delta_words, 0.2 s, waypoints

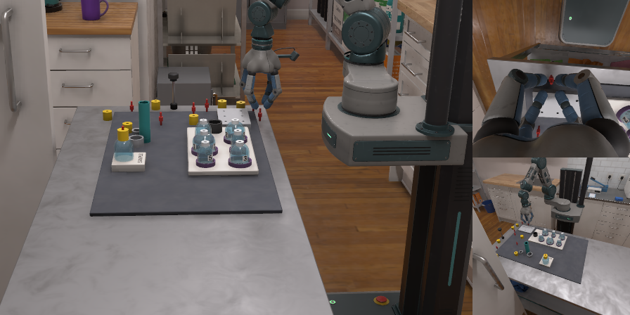R 81 683 2114, 0 100 -1, -59 -1 -81, 29, tips 0 -24 157, 23 0 157, 0 24 157, -24 0 157. Camera 743, 1 38 93, 100 -2 0

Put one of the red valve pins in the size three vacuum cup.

R down 14 close 8t500504500i495500500m500495500r505500500
